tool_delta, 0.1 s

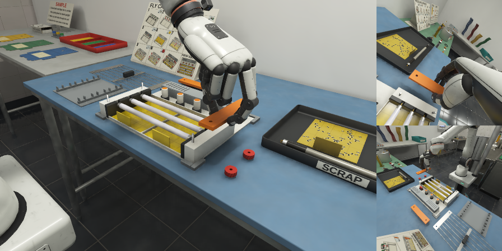R 80 251 490, 3 100 -3, 76 -4 -65, 31, tips 21 41 176, 34 93 178, 9 94 177, -14 61 80, -31 60 72. Base. Camera 380, 1 50 86, 100 -1 0

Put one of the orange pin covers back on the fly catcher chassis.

R505466514501499500485t502516496i499491498m500492497r500500500l501500500 B500500500
